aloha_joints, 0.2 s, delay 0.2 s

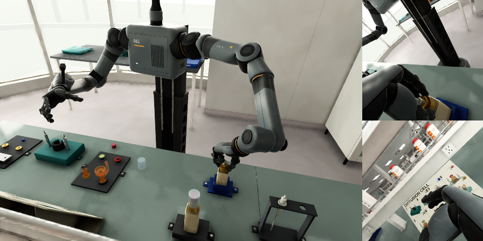R joints 7 33 -8 104 -96 32 -140, 581 -87 306, 19 97 -13, 98 -20 -6, 96, tips 17 -13 122, 29 106 124, 6 107 125, -18 107 121. L joints 56 86 -95 60 -39 88 33, 427 499 123, 0 0 -100, 46 89 0, 23, tips 21 -26 123, 25 -65 125, 6 -65 123, -13 -42 57. Torso joints 763. Camera 1027 576 669, -78 -34 -52, -41 91 3
[0.982, 1.499, -1.664, 1.040, -0.674, 1.532, 0.567, 0.24, 0.021, -0.026, 0.123, 0.025, -0.065, 0.125, 0.006, -0.065, 0.123, -0.013, -0.042, 0.057, 0.124, 0.572, -0.146, 1.818, -1.676, 0.567, -2.439, 1.00, 0.017, -0.013, 0.122, 0.029, 0.106, 0.124, 0.006, 0.107, 0.125, -0.018, 0.107, 0.121, 0.763]

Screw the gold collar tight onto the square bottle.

[1.043, 1.416, -1.680, 0.978, -0.855, 1.654, 0.346, 0.07, 0.018, -0.059, 0.110, 0.023, -0.046, 0.118, 0.006, -0.052, 0.118, -0.013, -0.043, 0.056, 0.125, 0.571, -0.147, 1.814, -1.673, 0.568, -2.442, 1.00, 0.017, -0.013, 0.122, 0.029, 0.106, 0.124, 0.006, 0.107, 0.125, -0.018, 0.107, 0.121, 0.763]
